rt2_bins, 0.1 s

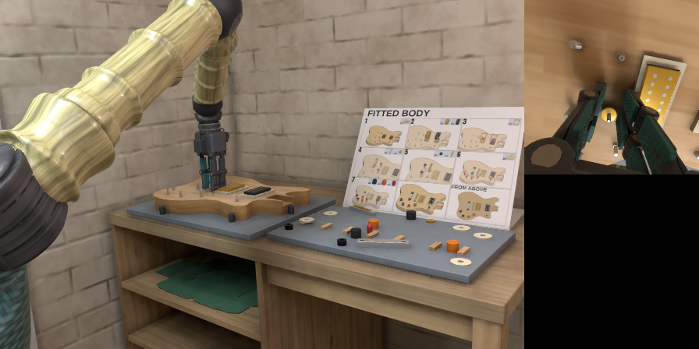R 858 33 963, 0 0 -100, -28 -96 0, 25. Camera -277 -815 1257, 84 51 -20, 50 -86 -6

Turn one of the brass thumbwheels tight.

0 128 128 128 128 128 135 180
